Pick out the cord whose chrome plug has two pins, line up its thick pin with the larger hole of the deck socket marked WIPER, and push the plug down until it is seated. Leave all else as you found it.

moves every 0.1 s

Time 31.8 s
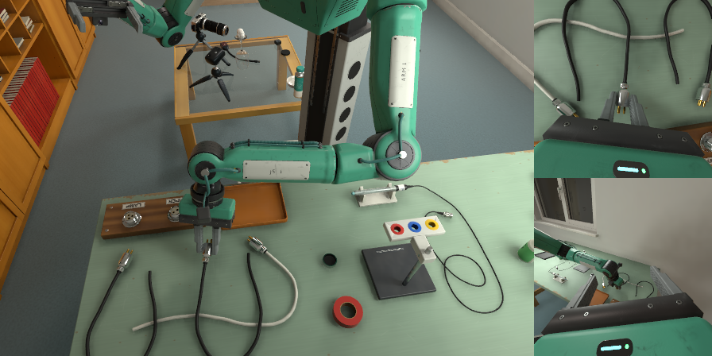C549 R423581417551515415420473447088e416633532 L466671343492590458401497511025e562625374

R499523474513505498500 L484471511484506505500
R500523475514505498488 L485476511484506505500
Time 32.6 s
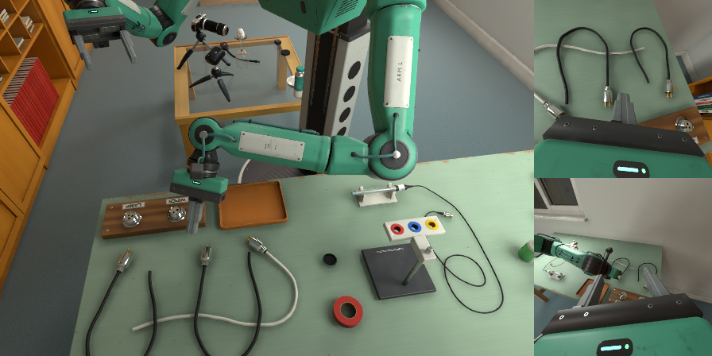C549 R423592405545532417415487449073e412629524 L459661348481576438402493521000e561625375

L501499500500500500540
L503500499503499499540
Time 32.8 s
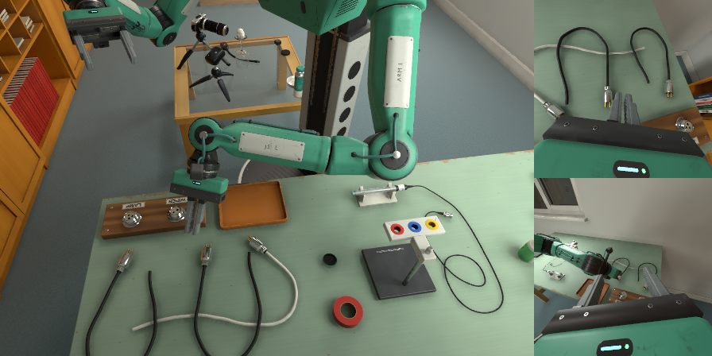C549 R423592405545532417415487449073e412629524 L459662348482576438402493521017e561625375

L504502498507497498536
L506504497510495497500
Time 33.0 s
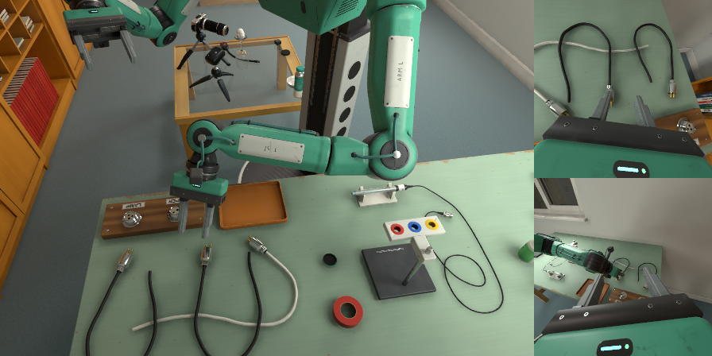C549 R423592405545532417415487449073e412629524 L460662347485581443402494517042e561625374

L508506496513494496500
L509506495514494496500
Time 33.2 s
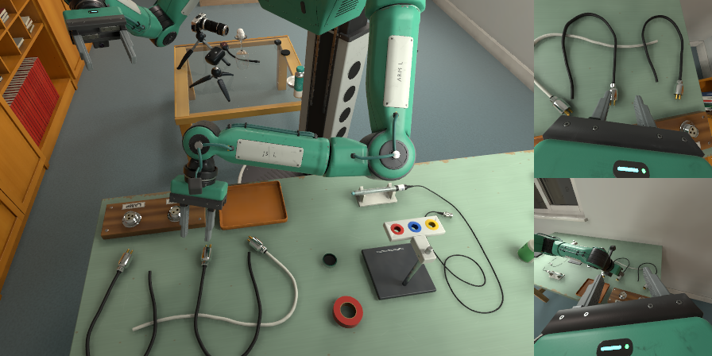C549 R423592405545532417415487449073e412629524 L462664346490587451401495512042e560625374

L509506495514494496500
L509509495514494496500
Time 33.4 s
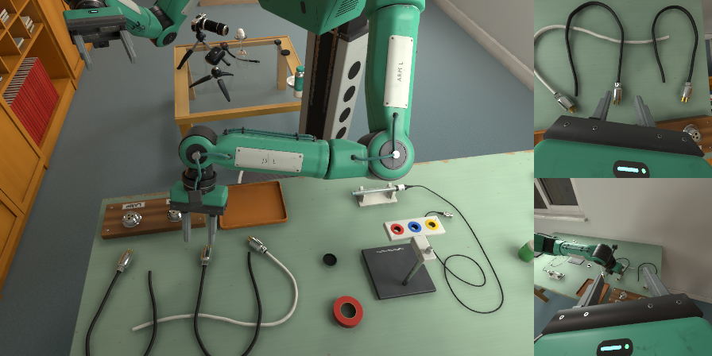C549 R423592405545532417415487449073e412629524 L464666344494592460400497507042e559625374

L508513496513494496500
L505520498509496497500
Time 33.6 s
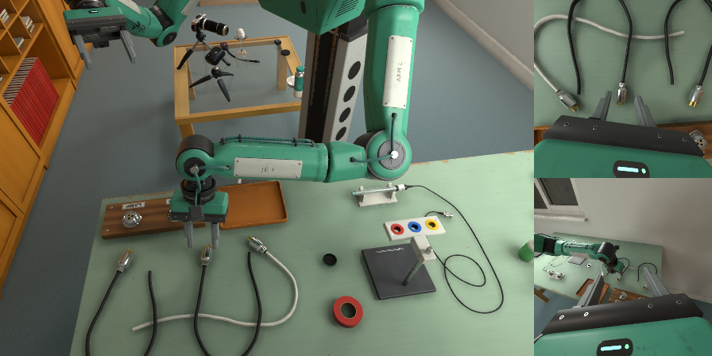C549 R423592405545532417415487449073e412629524 L465669343499595469400499502042e557625375

L502525500
L501522501501500500500
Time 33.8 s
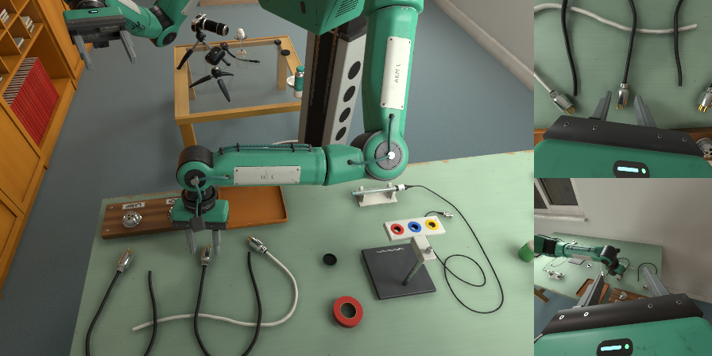C549 R423592405545532417415487449073e412629524 L466675343500596471400500502042e557626376

L501516501e499502502
L501511501
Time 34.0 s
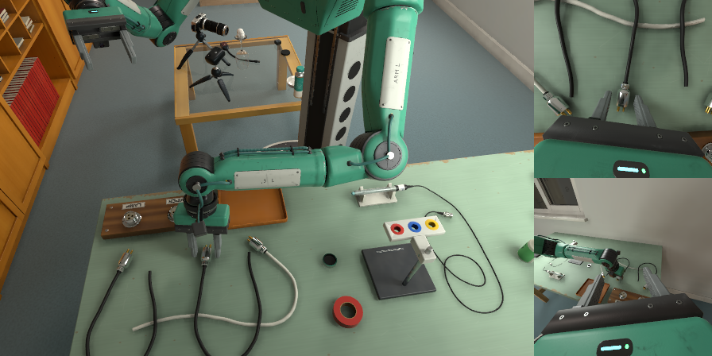C549 R423592405545532417415487449073e412629524 L466679343499596471400500502042e557627376

L501507501
L500504501
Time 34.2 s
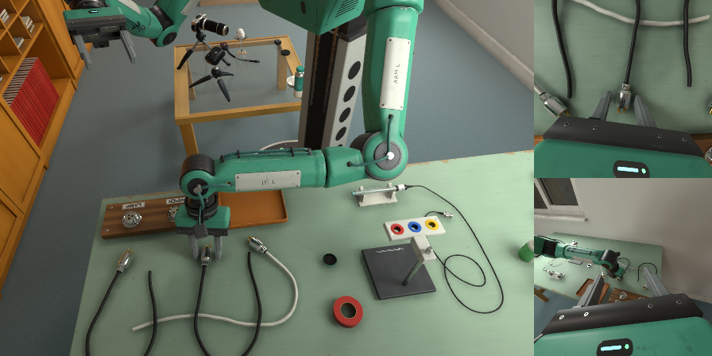C549 R423592405545532417415487449073e412629524 L466680344499596471400500502042e557627377

hold
hold
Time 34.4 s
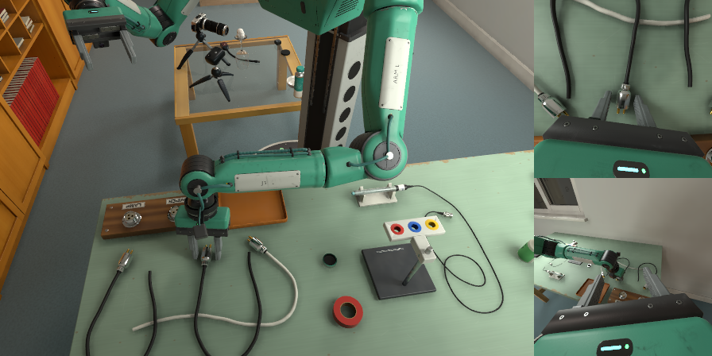C549 R423592405545532417415487449073e412629524 L466681343499596471400500502042e557628377

L500498501500500500460
L501498501500500500460
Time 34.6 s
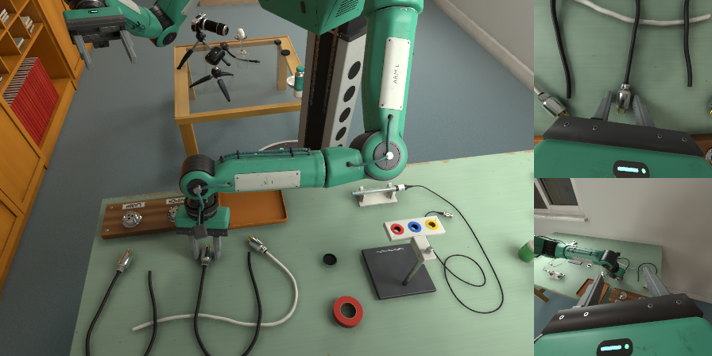C549 R423592405545532417415487449073e412629524 L466680344499596471400500502027e557628377

L501498500500500500462
hold
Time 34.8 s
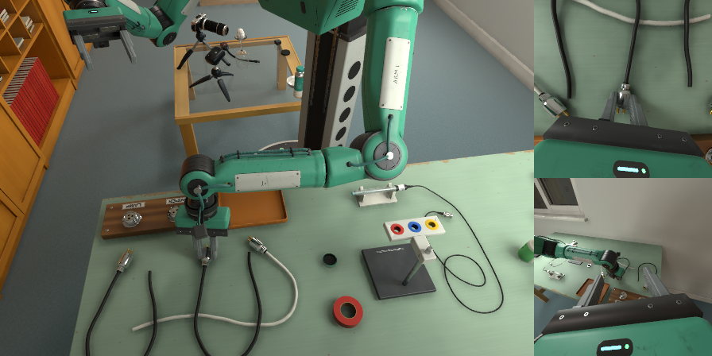C549 R423592405545532417415487449073e412629524 L466680343499596471400500502023e557627377

L500499501
hold
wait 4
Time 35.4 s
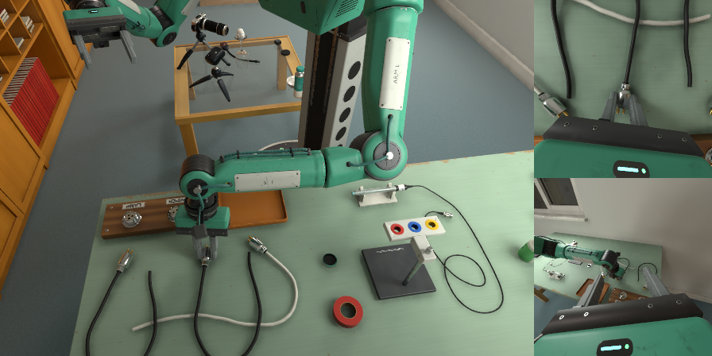C549 R423592405545532417415487449073e412629524 L466680343499596471400500502023e557627377

R501503496502501500500 L498490503496501501500
R501508490504502499494 L494480506492502502500
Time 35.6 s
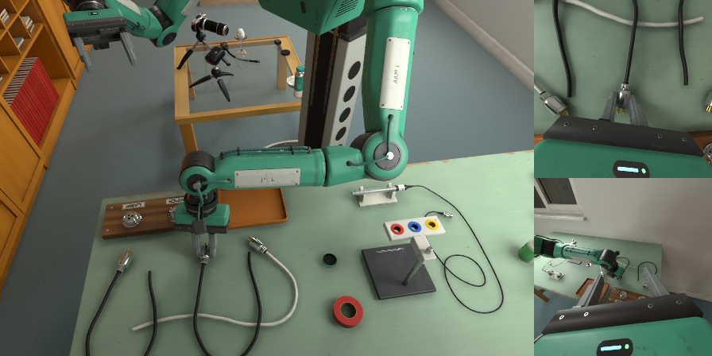C549 R423593403544534417415488449073e412628524 L465678344498594467400499503023e557627377

R501512486506502499500 L492473507488504504500
R500515484508503499492 L490470508485505505500
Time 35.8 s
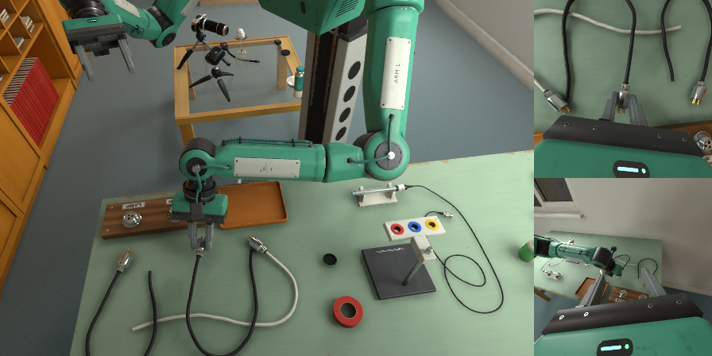C549 R423596400543538418414492450061e412628521 L463672346494591458400496507023e558627376

R502515484509503500500 L489472509484505505500
R502515485509503500494 L489475508484505504500
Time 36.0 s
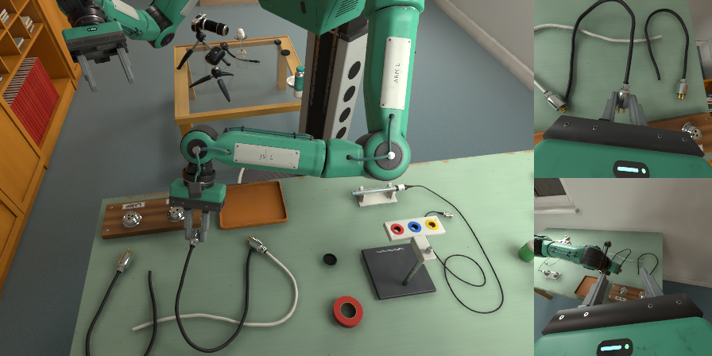C549 R423600396542543420413495452055e412626518 L460666348489584448401494511023e558627376

R502514486509503499500 L490479508484505504500e498497498
R503513486509503499493 L489482508483505505500e498498498
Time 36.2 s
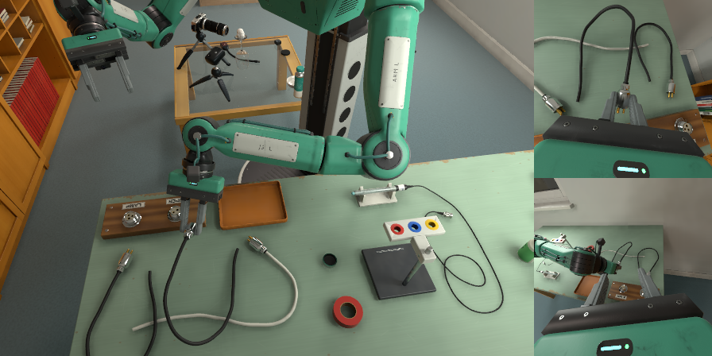C549 R424603393540549422412499453048e412625515 L458662349484577438402493516023e558626376

R504514487509503500500 L489485508483505505500
R505514487509503500494 L490487508484505504500
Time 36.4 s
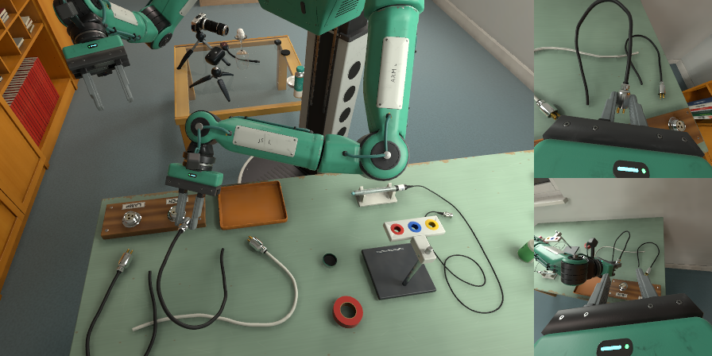C549 R425606389539554425411503455042e412624512 L455659351479568430403492521023e558626376

R506514487510503499500 L490488509484505505500
R506514487510503499494 L489490509484505505500
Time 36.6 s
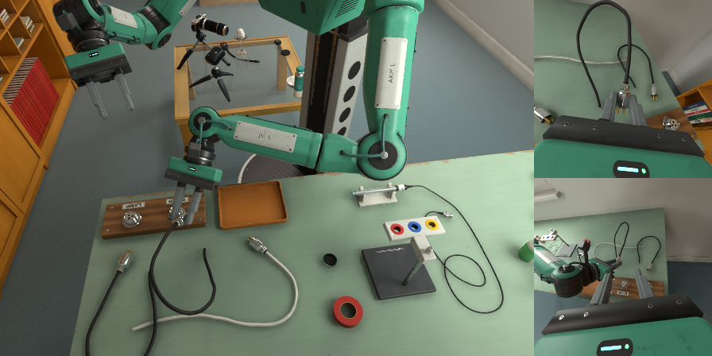C549 R426610386538559429410507458036e412622508 L453657352474558423404491526023e557627376

R508516486510503500500 L489490509483504505500
R509517485510504500500 L489490510483503505500
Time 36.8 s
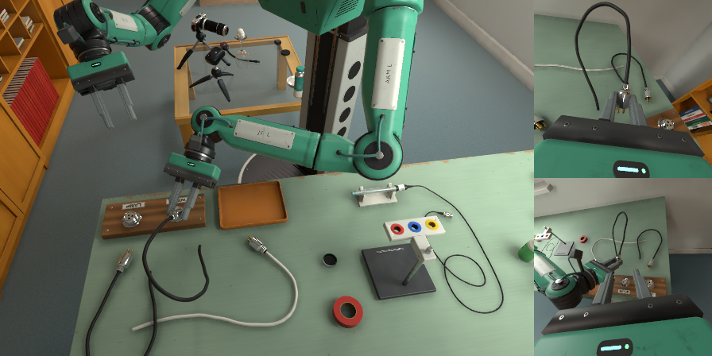C549 R428614383536564433409510460036e412620504 L450655354470547417405491530023e556628377

R510517483511504500500 L489490512483503504500
R512519482512504500500e511491473 L488489512483503504500e488502504
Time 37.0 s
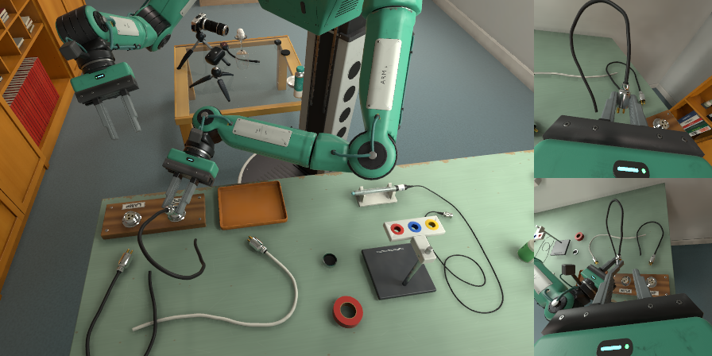C549 R430618378535570438408514464036e414618499 L447653356467535413406493533023e555629379

R514520480512505500500 L488487513484502504500e486501504
R515521479512505500500 L489486514485501504500e484502505
